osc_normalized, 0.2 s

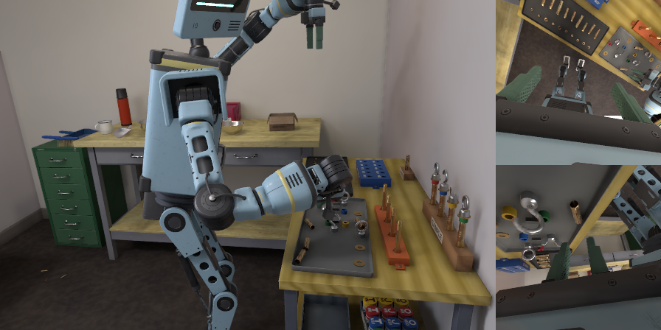R 346 -344 85, -7 68 -73, -99 -12 -1, 27. L 453 26 536, 1 0 -100, 0 -100 0, 110. Base. Camera 71 -1334 558, 8 95 -31, 99 -10 -6

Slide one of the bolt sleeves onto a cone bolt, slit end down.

[-0.014, -0.001, -0.111, 0.019, 0.012, -0.008, 0.51, 0.000, 0.000, 0.000, 0.000, 0.000, 0.000, -1.00, 0.000, 0.000, 0.000]
